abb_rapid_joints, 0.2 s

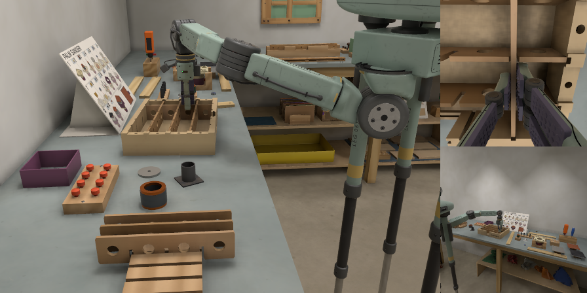R joints 43 108 96 60 72 94 -68, 411 -616 68, 0 0 -100, -55 -83 0, 7. Torso joints 598. Base. Camera 1038 568 455, -50 -78 -38, -84 54 -1
MoveAbsJ [42.8,108.1,95.7,59.6,71.6,94.4,-68.4], vmax, fine, tool0;
g_MoveTo 6.5;
Set_torso [598.1];
Set_base [0.0,0.0,0.0];

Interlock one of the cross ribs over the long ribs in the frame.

MoveAbsJ [42.9,108.0,95.8,59.5,71.6,94.5,-68.5], vmax, fine, tool0;
g_MoveTo 16.0;
Set_base [-0.2,0.0,0.0];
